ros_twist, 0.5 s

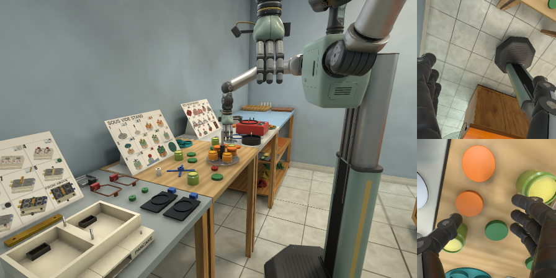R 516 -357 81, 0 1 -100, -11 99 1, 67, tips 0 -43 145, 23 42 146, 0 42 147, -23 42 147. L 367 423 461, 0 0 -100, 0 -100 0, 126, tips 0 76 145, 23 -74 147, 0 -74 147, -23 -74 147. Base. Camera 437 1074 466, 14 -95 -27, -99 -14 -2

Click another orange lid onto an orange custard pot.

right_twist: {linear: {x: 0.011, y: -0.057, z: -0.006}, angular: {x: 0.00, y: 0.00, z: -0.20}}
right_gripper: {position: 0.067}
right_thumb: {thumb_x: 0.000, thumb_y: 0.000, thumb_z: 0.000}
right_index: {index_x: 0.000, index_y: 0.000, index_z: 0.000}
right_middle: {middle_x: 0.000, middle_y: 0.000, middle_z: 0.000}
right_ring: {ring_x: 0.000, ring_y: 0.000, ring_z: 0.000}
left_twist: {linear: {x: 0.000, y: -0.001, z: 0.000}, angular: {x: 0.00, y: 0.00, z: 0.00}}
left_gripper: {position: 0.126}
left_thumb: {thumb_x: 0.000, thumb_y: 0.000, thumb_z: 0.000}
left_index: {index_x: 0.000, index_y: 0.000, index_z: 0.000}
left_middle: {middle_x: 0.000, middle_y: 0.000, middle_z: 0.000}
left_ring: {ring_x: 0.000, ring_y: 0.000, ring_z: 0.000}
cmd_vel: {linear: {x: 0.000, y: 0.000}, angular: {z: 0.000}}
